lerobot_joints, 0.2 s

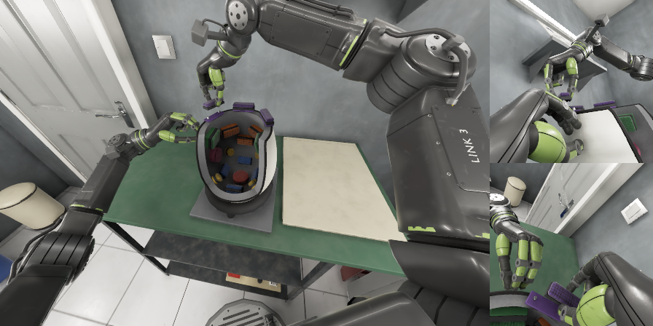R joints 120 24 -97 73 104 -64 15, 585 -46 313, 5 2 -100, 81 59 6, 9, tips 15 30 124, 16 63 125, 6 44 66, -10 42 59, -22 41 53. L joints 57 20 -34 62 141 -70 -54, 548 22 232, -27 -91 -32, -32 40 -86, 12, tips 15 -33 125, 24 -60 125, 6 -60 125, -10 -40 66, -21 -39 59. Torso joints 431. Base. Camera 105 -20 501, 71 -18 -68, -24 -97 0
{"right_j1.pos": 120.0, "right_j2.pos": 24.2, "right_j3.pos": -97.2, "right_j4.pos": 73.2, "right_j5.pos": 104.0, "right_j6.pos": -63.8, "right_j7.pos": 15.0, "right_grip.pos": 9, "right_thumb_x.pos": 15.4, "right_thumb_y.pos": 29.9, "right_thumb_z.pos": 124.3, "right_index_x.pos": 15.5, "right_index_y.pos": 63.3, "right_index_z.pos": 125.4, "right_middle_x.pos": 6.5, "right_middle_y.pos": 43.8, "right_middle_z.pos": 65.9, "right_ring_x.pos": -9.8, "right_ring_y.pos": 41.9, "right_ring_z.pos": 58.8, "right_little_x.pos": -21.9, "right_little_y.pos": 41.0, "right_little_z.pos": 53.1, "left_j1.pos": 57.2, "left_j2.pos": 19.9, "left_j3.pos": -34.3, "left_j4.pos": 61.7, "left_j5.pos": 141.4, "left_j6.pos": -69.9, "left_j7.pos": -54.0, "left_grip.pos": 13, "left_thumb_x.pos": 14.6, "left_thumb_y.pos": -33.1, "left_thumb_z.pos": 124.5, "left_index_x.pos": 24.0, "left_index_y.pos": -60.3, "left_index_z.pos": 125.3, "left_middle_x.pos": 6.5, "left_middle_y.pos": -60.0, "left_middle_z.pos": 125.3, "left_ring_x.pos": -9.6, "left_ring_y.pos": -40.2, "left_ring_z.pos": 66.4, "left_little_x.pos": -21.5, "left_little_y.pos": -39.4, "left_little_z.pos": 59.3, "t1.pos": 430.7, "forward.pos": 0.0, "left.pos": 0.0, "turn_left.pos": 0.0}

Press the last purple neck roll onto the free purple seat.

{"right_j1.pos": 120.1, "right_j2.pos": 22.6, "right_j3.pos": -96.8, "right_j4.pos": 73.7, "right_j5.pos": 104.9, "right_j6.pos": -66.9, "right_j7.pos": 12.3, "right_grip.pos": 0, "right_thumb_x.pos": 16.4, "right_thumb_y.pos": 43.5, "right_thumb_z.pos": 120.3, "right_index_x.pos": 17.0, "right_index_y.pos": 49.8, "right_index_z.pos": 121.3, "right_middle_x.pos": 6.4, "right_middle_y.pos": 44.0, "right_middle_z.pos": 66.4, "right_ring_x.pos": -9.9, "right_ring_y.pos": 41.9, "right_ring_z.pos": 58.9, "right_little_x.pos": -21.3, "right_little_y.pos": 40.6, "right_little_z.pos": 53.7, "left_j1.pos": 57.2, "left_j2.pos": 19.8, "left_j3.pos": -34.3, "left_j4.pos": 61.7, "left_j5.pos": 141.4, "left_j6.pos": -69.9, "left_j7.pos": -54.0, "left_grip.pos": 12, "left_thumb_x.pos": 14.6, "left_thumb_y.pos": -33.3, "left_thumb_z.pos": 124.5, "left_index_x.pos": 23.9, "left_index_y.pos": -60.3, "left_index_z.pos": 125.3, "left_middle_x.pos": 6.5, "left_middle_y.pos": -60.2, "left_middle_z.pos": 125.4, "left_ring_x.pos": -9.6, "left_ring_y.pos": -40.3, "left_ring_z.pos": 66.7, "left_little_x.pos": -21.4, "left_little_y.pos": -39.1, "left_little_z.pos": 59.4, "t1.pos": 430.7, "forward.pos": 0.0, "left.pos": 0.1, "turn_left.pos": 0.0}
